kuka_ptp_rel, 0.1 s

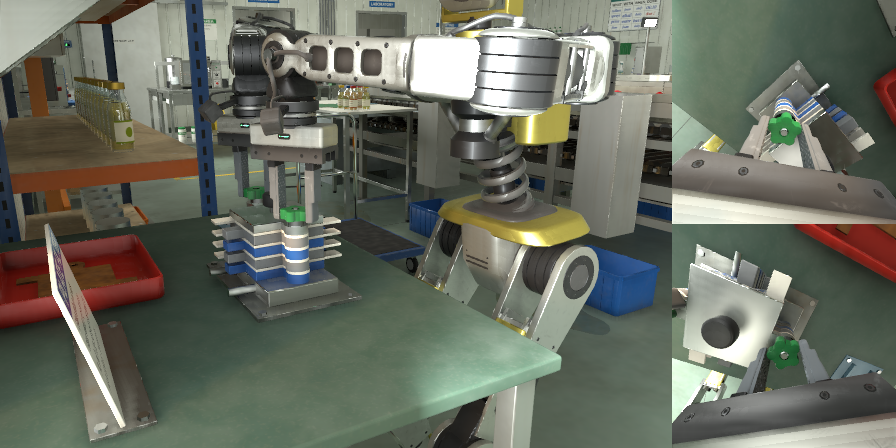R joints 103 25 -102 97 -79 82 36, 441 -70 133, 0 0 -100, 55 -83 0, 41. L joints 90 28 -86 96 90 -94 -78, 447 86 132, 0 0 -100, 55 -84 0, 41. Torso joints 384. Base. Camera 779 773 328, -48 -83 -27, -86 50 -1

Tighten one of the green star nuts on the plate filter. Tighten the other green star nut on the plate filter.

R: PTP_REL {A1 0.89, A2 -0.35, A3 -0.99, A4 -0.21, A5 0.79, A6 -0.48, A7 7.71}
R: GRIP(28.7)
L: PTP_REL {A1 0.83, A2 0.01, A3 -0.90, A4 -0.12, A5 0.71, A6 0.58, A7 -7.99}
L: GRIP(28.8)
SET_torso({t1 -1.0})
